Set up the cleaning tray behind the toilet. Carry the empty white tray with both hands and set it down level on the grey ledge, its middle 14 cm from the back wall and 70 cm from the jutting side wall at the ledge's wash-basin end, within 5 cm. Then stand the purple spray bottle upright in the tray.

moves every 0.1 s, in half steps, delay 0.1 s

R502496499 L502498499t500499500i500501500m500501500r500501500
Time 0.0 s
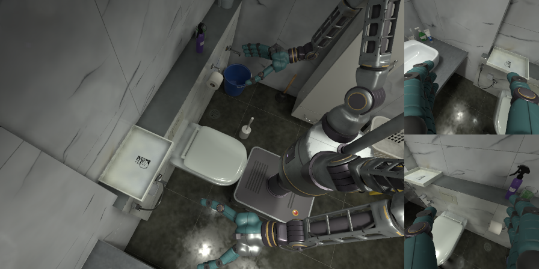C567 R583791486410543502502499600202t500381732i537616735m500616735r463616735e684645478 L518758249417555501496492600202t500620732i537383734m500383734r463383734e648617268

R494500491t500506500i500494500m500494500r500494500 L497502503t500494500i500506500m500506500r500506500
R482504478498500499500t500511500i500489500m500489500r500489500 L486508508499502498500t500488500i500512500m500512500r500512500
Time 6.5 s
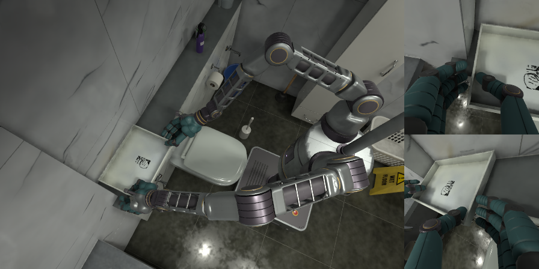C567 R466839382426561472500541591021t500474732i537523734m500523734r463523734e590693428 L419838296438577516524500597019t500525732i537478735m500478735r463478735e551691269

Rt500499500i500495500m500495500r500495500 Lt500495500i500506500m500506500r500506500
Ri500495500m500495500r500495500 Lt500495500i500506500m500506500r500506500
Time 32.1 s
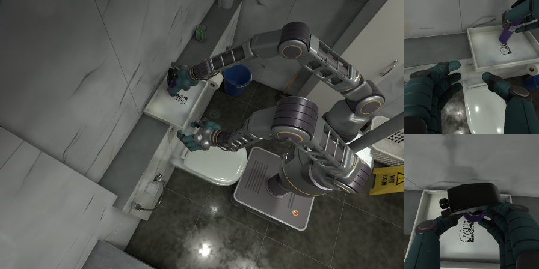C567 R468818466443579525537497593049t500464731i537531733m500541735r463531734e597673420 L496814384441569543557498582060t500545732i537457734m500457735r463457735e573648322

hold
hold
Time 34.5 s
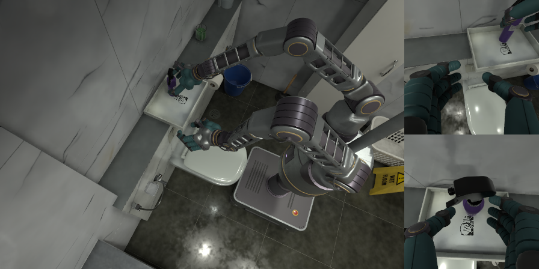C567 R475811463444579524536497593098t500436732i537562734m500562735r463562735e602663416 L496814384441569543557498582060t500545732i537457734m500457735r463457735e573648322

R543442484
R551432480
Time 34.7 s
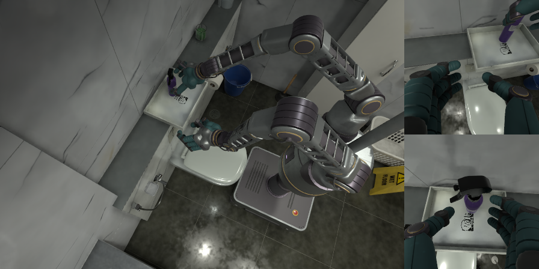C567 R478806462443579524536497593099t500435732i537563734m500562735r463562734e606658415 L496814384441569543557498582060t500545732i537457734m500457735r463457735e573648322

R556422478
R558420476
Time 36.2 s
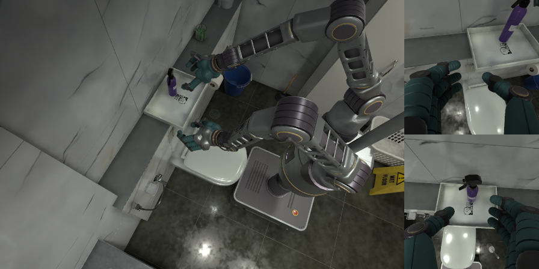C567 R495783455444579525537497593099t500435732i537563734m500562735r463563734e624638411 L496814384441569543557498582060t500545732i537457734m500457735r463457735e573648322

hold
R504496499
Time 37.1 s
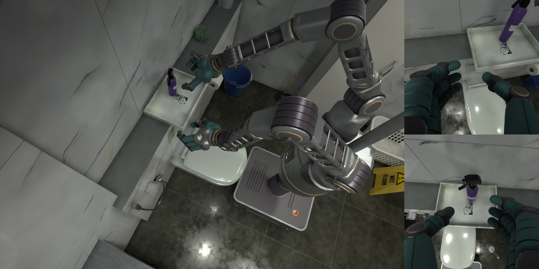C567 R495783455444579524536497593099t500435732i537563734m500562735r463563734e624638411 L496814384441569543557498582060t500545732i537457734m500457735r463457735e573648322

done
